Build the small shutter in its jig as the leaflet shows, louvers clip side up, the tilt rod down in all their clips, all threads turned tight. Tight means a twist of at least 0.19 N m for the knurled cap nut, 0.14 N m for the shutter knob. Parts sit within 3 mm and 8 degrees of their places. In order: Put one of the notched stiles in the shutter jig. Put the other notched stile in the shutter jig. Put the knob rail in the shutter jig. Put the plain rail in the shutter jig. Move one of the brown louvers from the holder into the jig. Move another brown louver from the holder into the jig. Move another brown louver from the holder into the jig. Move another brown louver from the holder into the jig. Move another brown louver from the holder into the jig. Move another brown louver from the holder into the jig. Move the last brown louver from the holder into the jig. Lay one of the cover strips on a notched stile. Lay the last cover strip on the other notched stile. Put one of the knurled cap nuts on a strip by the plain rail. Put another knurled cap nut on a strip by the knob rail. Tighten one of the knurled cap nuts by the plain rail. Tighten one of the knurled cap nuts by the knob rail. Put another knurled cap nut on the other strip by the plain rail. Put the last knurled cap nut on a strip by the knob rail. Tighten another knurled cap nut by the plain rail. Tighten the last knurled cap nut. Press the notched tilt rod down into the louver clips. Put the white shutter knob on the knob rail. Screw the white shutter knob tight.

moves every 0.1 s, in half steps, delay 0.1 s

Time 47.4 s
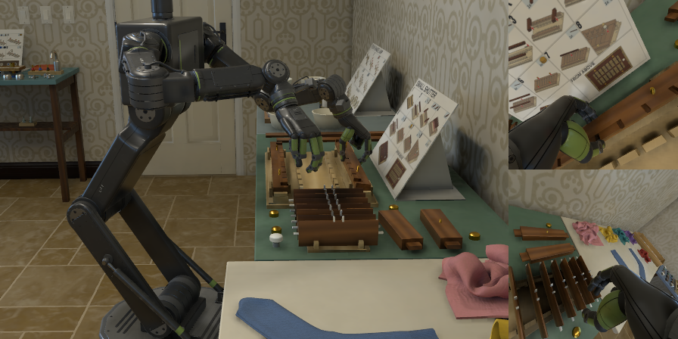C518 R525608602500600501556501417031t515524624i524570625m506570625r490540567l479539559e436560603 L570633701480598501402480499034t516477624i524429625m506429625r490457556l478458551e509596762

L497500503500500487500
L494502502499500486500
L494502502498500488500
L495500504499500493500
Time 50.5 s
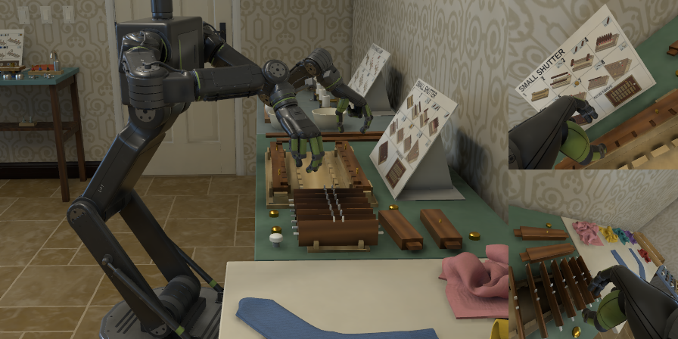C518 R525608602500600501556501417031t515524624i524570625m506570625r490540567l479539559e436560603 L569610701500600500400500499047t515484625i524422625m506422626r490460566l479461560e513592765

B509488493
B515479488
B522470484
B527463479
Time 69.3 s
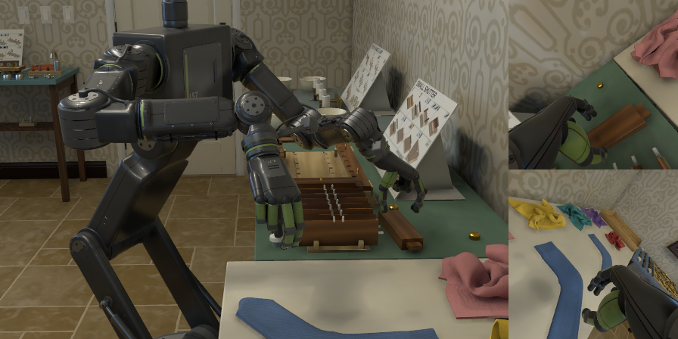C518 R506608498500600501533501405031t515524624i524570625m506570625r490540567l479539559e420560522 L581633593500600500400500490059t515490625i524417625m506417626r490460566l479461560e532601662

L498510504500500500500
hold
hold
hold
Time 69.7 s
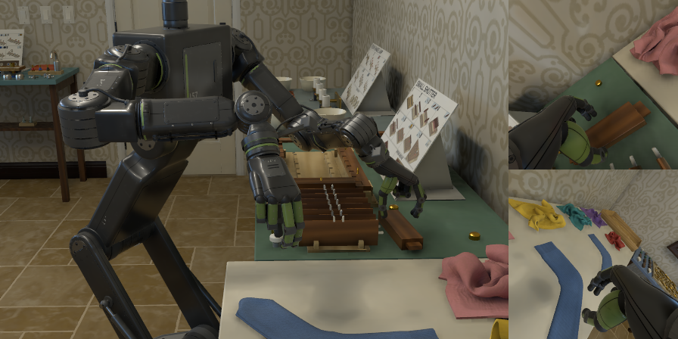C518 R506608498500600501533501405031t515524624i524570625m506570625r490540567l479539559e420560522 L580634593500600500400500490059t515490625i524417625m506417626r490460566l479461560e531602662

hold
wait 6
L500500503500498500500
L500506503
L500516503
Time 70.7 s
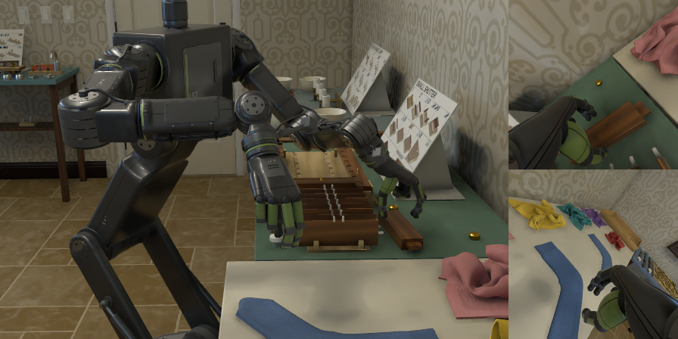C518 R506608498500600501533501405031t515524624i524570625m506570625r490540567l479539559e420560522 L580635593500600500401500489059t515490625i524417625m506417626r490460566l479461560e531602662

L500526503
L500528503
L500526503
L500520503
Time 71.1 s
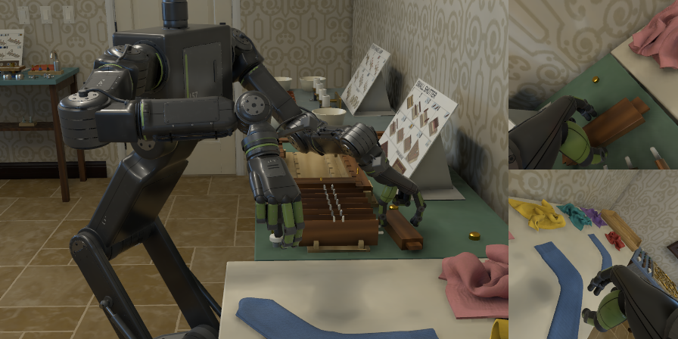C518 R506608498500600501533501405031t515524624i524570625m506570625r490540567l479539559e420560522 L581641593500600500401500490059t515490625i524417625m506417626r490460566l479461560e530603663

L500512503
hold
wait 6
Lt500495500i500505500m500505500
hold
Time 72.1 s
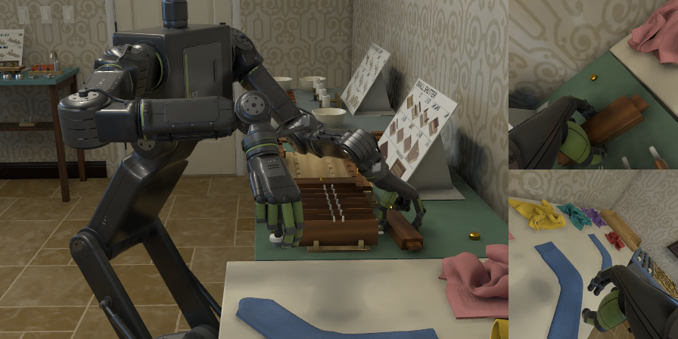C518 R506608498500600501533501405031t515524624i524570625m506570625r490540567l479539559e420560522 L581643593500600500401500490059t515490625i524417625m506417626r490460566l479461560e529604663

Li500505500m500506500
Lt500496500i500505500m500506500
Lt500496500i500505500m500501500
Lt500499500i500501500m500501499
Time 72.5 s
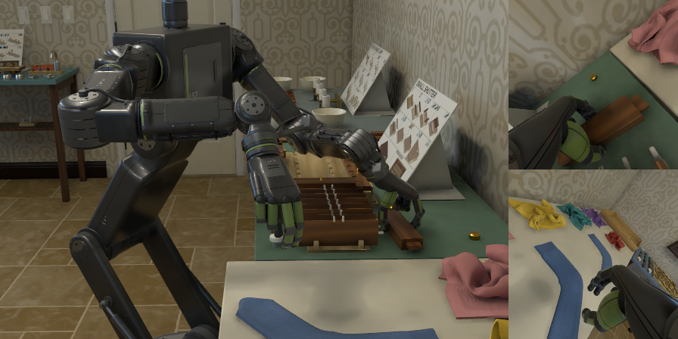C518 R506608498500600501533501405031t515524624i524570625m506570625r490540567l479539559e420560522 L581643593500600500401500489048t515486625i524422625m506423626r490460566l479461560e529604663

Lt500488498i500505499m500506498r500500499l500500499
Lt501476495i499511498m500512496r500500497l500500497
Lt502468492i499515497m500516495l501500497
L500496503r500500497
L500488503t503468491i498517496m499517495r500500497l501499497
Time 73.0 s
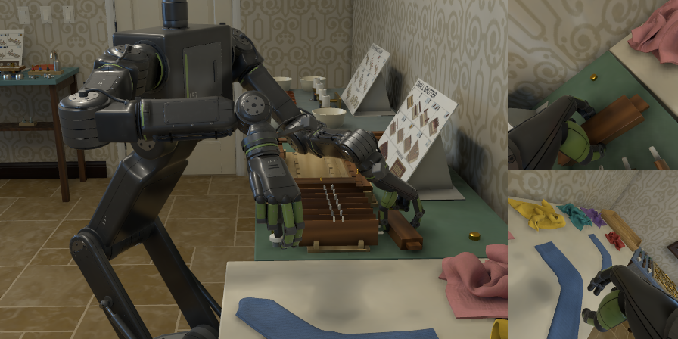C518 R506608498500600501533501405031t515524624i524570625m506570625r490540567l479539559e420560522 L581643593500600500401500489045t515483624i524424625m507424625r490460563l479461557e529604663

L500476503
L500456503r500500497l500500498
L500432503r500500497l500500498
L498412504
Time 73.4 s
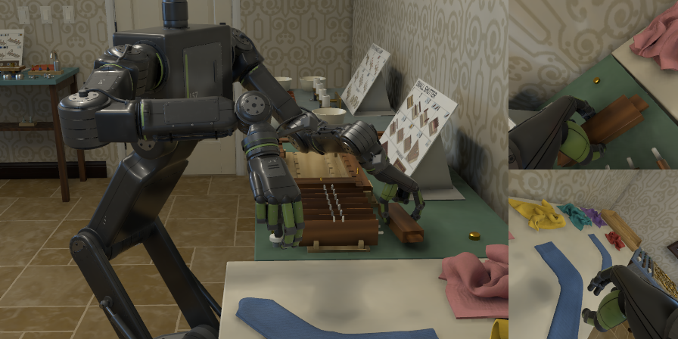C518 R506608498500600501533501405031t515524624i524570625m506570625r490540567l479539559e420560522 L581634593500600500401500489044t515483624i523424625m506424625r490460559l479461554e531602662

L497402505500502500500e525466490
L487402513500506500500i499517497r500499498l500499499e526470500
L471406528500512500500e523484512
L454428545500522500500e519502533
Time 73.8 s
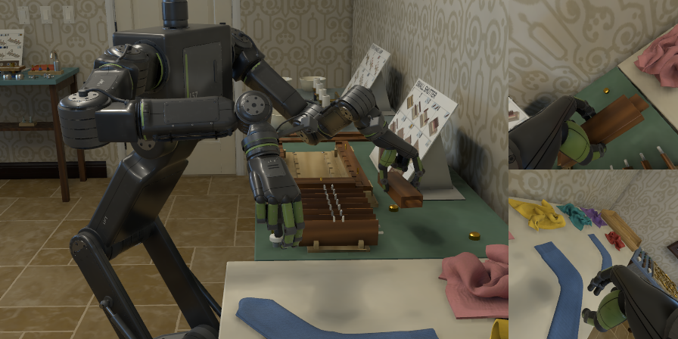C518 R506608498500600501533501405031t515524624i524570625m506570625r490540567l479539559e420560522 L578613596500600500400500494044t515483624i524424625m506424625r490459557l479460552e536597663

L440452559500530500500r499499499l500499499e526506564
L433476564501532502500e527504576
L438492560500530503500e526498574
L451498547500524503500r500498499e520496561
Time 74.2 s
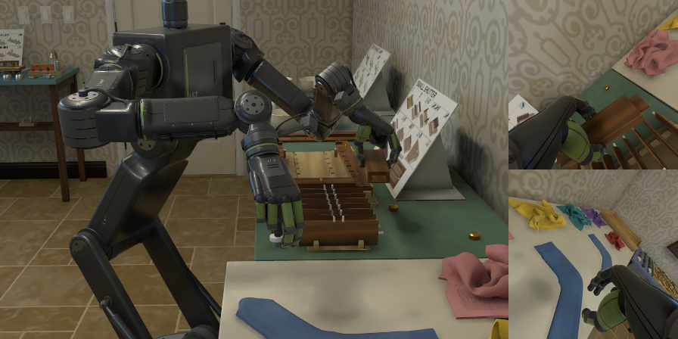C518 R506608499500600501533501405031t515524624i524570625m506570625r490540567l479539559e420560522 L566607606501600500401501514044t515483624i524424625m506424625r490458556l478459551e540598674

L465500530501516502500e512496537
L478502518501508502500e505498519
L492500509
hold
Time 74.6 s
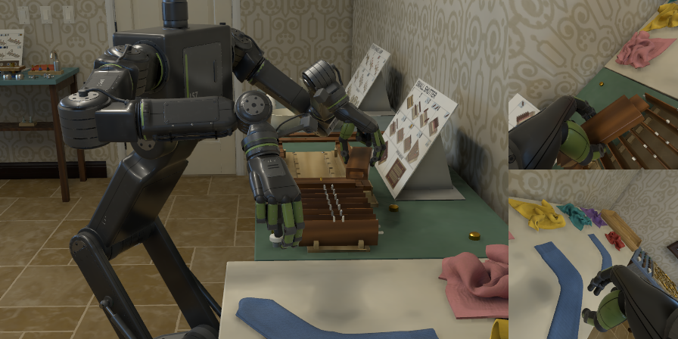C518 R506608498500600501533501405031t515524624i524570625m506570625r490540567l479539559e420560522 L559607612500600500403500524044t515483624i524424625m506424625r490457556l478459551e543598684

hold
B498497504
B491487516
B483475533
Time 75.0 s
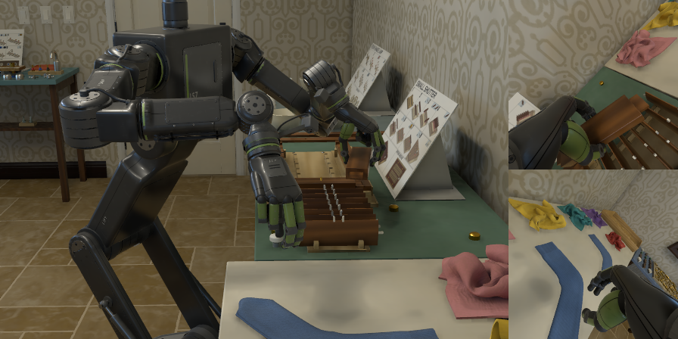C518 R508608499499600500534501406031t515524624i524570625m506570625r490540567l479539559e420560520 L559608614499600500402500522044t515483624i524424625m506424625r490457556l478459551e540597685

B476464547
B471456554
B470455555
B473459551
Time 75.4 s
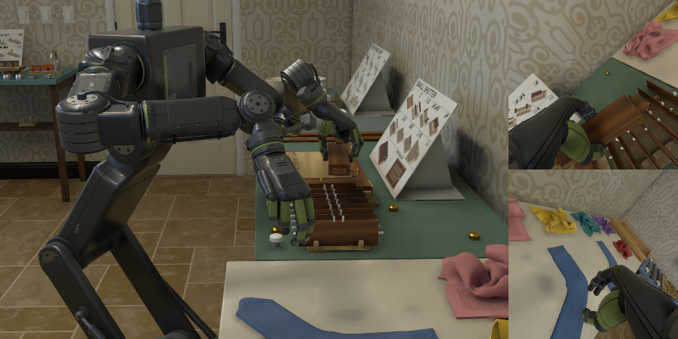C518 R510607501500600500547500412031t515524624i524570625m506570625r490540567l479539559e421560512 L545607621500600500400500509044t515483624i524424625m506424625r490457556l478459551e522598689

B479467542
B487479528
B495492511
hold
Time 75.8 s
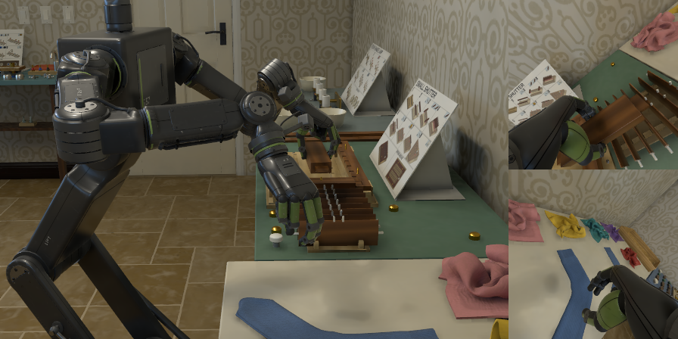C518 R513608502500600501556501417031t515524624i524570625m506570625r490540567l479539559e425560502 L534607625500600500400500498044t515483624i524424625m506424625r490457556l478459551e500598692

hold
hold
hold
hold
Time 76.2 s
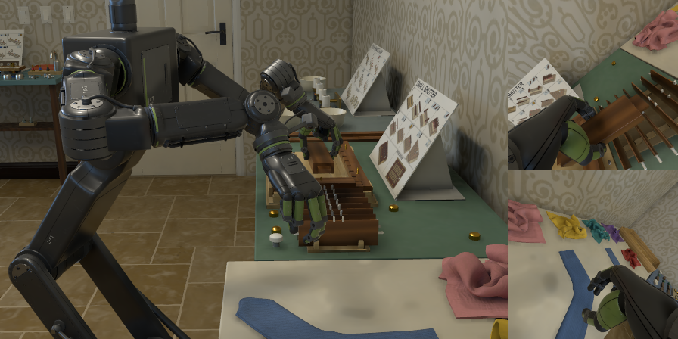C518 R514608503500600500556501417031t515524624i524570625m506570625r490540567l479539559e425560503 L535607626500600500400500498044t515483624i524424625m506424625r490457556l478459551e501598691

hold
hold
hold
hold
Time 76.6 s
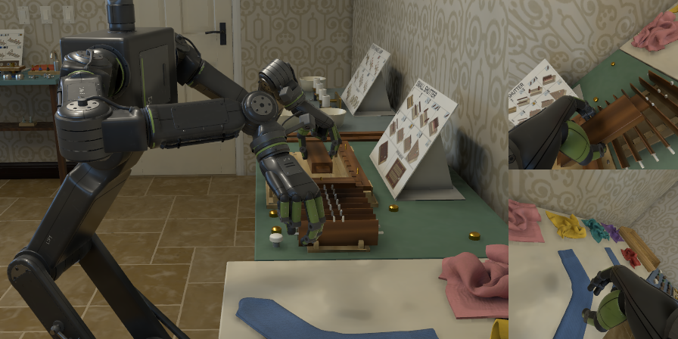C518 R514608502500600501556501417031t515524624i524570625m506570625r490540567l479539559e425560502 L535607626500600500400500498044t515483624i524424625m506424625r490457556l478459551e501598691

L498496517500496500500t502468491m500516496e508486517
L499496531500490500500e516470539
L502496557500480500500e520452561
L504496579500474500500e517444576
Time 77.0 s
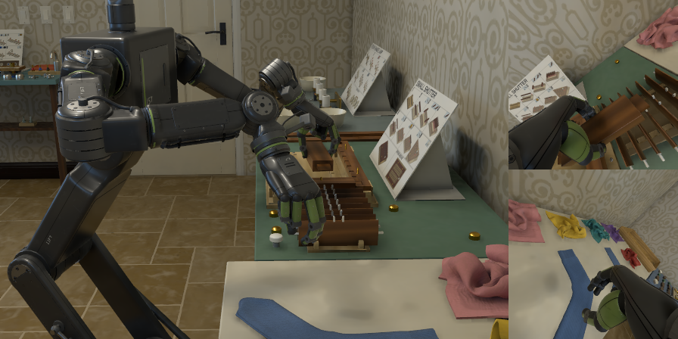C518 R514608502500600501556501417031t515524624i524570625m506570625r490540567l479539559e425560502 L535607630500600500400500493044t515483624i524424625m507424625r490457556l478459551e502595695

L505496596500468500500e510440587
L506496603501466502500e499442585
L505496606501464502500e488450581
L505498606501464502500e479458576
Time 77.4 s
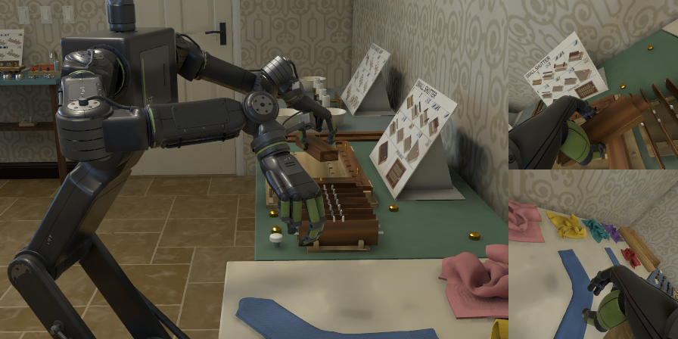C518 R514608502500600501556501417031t515524624i524570625m506570625r490540567l479539559e425560502 L537607654500600500406500465044t515483624i524424625m507424625r490457556l478459551e503580718

L505498606503464500500e472468574
L505496606503464500500e470460571
L505496606501464502500e467448570
L505496609501464502500e461448567
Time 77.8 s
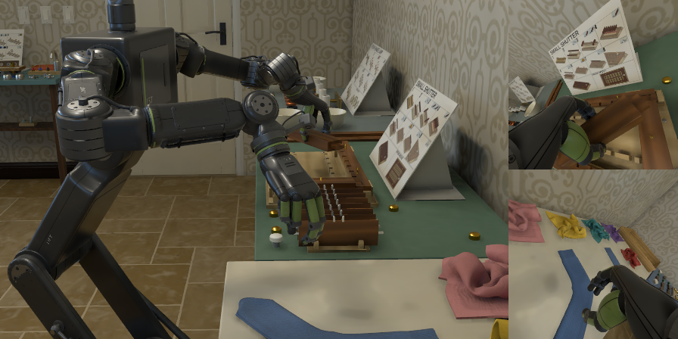C518 R514608502500600501556501417031t515524624i524570625m506570625r490540567l479539559e424560502 L538607677499600501419500441044t515483624i524424625m507424625r490457556l478459551e496570734

L504498607501464502500e458464557
L505498606501462502500e458478547
L505496606501462502500e457480542
L505498606501464502500e457476539
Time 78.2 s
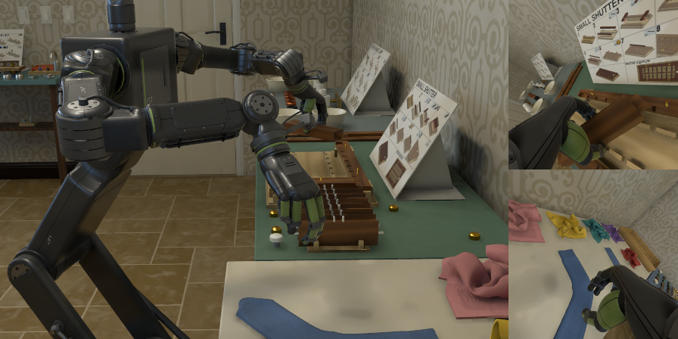C518 R514608502500600501556501417031t515524624i524570625m506570625r490540567l479539559e425560502 L539607701498600501439499421044t515483624i524424625m507424626r490457556l478459551e486563746

L505498606502464499500
L504496604503464500500
L504496604501464502500
L504498604501464502500
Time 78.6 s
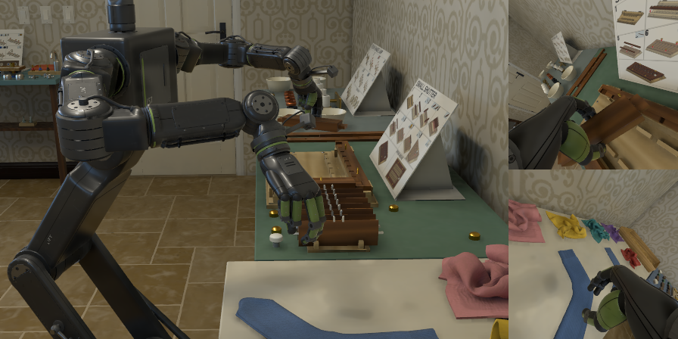C518 R514608502500600500556501417031t515524624i524570625m506570625r490540567l479539559e425560503 L540607721497600501460499408044t515483624i524424625m507424626r490457556l478459551e479560752

L505500606501464502500
L505506602500466500500
L504526594500468500500
L503546580503472500500
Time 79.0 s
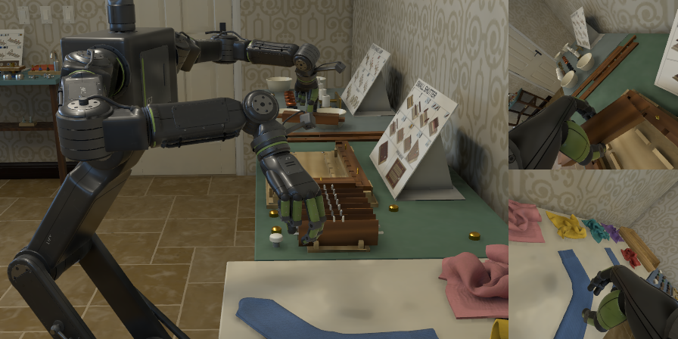C518 R514608503500600500556501417031t515524624i524570625m506570625r490540567l479539559e425560503 L542609744496600499486498401044t515483624i524424625m507424626r490457556l478459551e473557755

L501562553503482500500
L502566524502492499500
L498552507
L497530500
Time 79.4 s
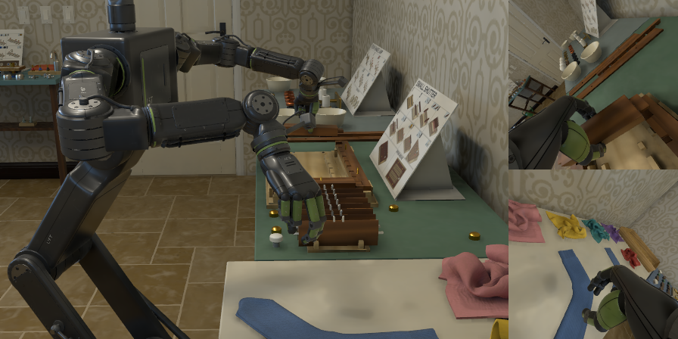C518 R514608503500600500556501417031t515524624i524570625m506570625r490540567l479539559e425560503 L542624754495600499498499400044t515483624i524424625m507424626r490457556l478459551e473560755

L496512498
hold
L499496498500500500500
hold
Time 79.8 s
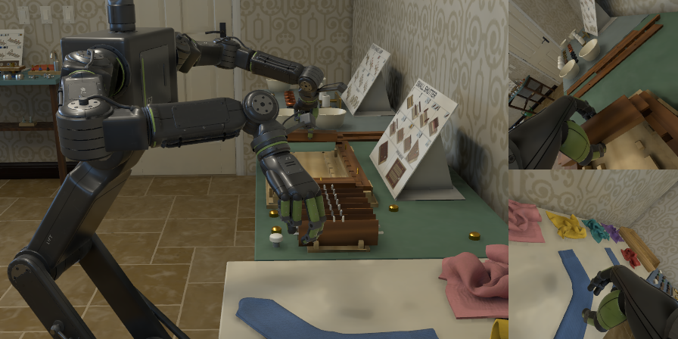C518 R514608503500600500556500417031t515524624i524570625m506570625r490540567l479539559e425560503 L542626754496600499498499400044t515483624i524424625m507424626r490457556l478459551e473560755

hold
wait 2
L497496497
L496496495
hold
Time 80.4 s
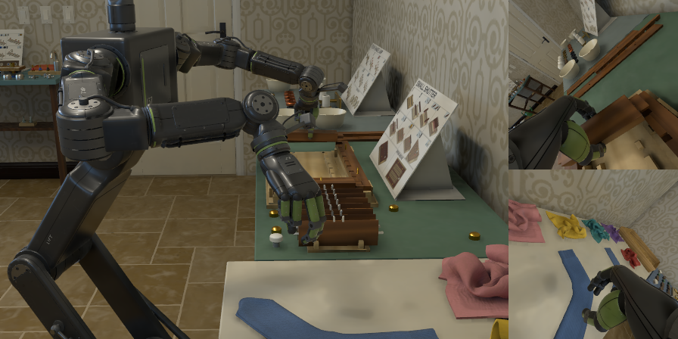C518 R514608503500600500556500417031t515524624i524570625m506570625r490540567l479539559e425560503 L542626754496600499498499400044t515483624i524424625m507424626r490457556l478459551e474560755

Lt504468491i498517496
hold
hold
hold
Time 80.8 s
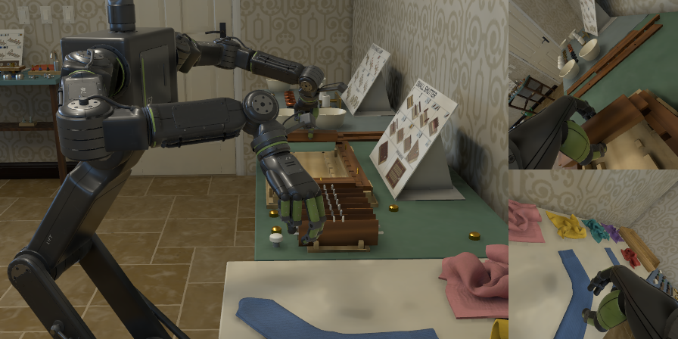C518 R514608503500600500556500417031t515524624i524570625m506570625r490540567l479539559e425560503 L542626754495600499498499400044t516483624i524424625m507424625r490457556l478459551e474560755

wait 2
L494500499501502502500
L492504499500502503500
L494508499500502503500
L497508500t501468491
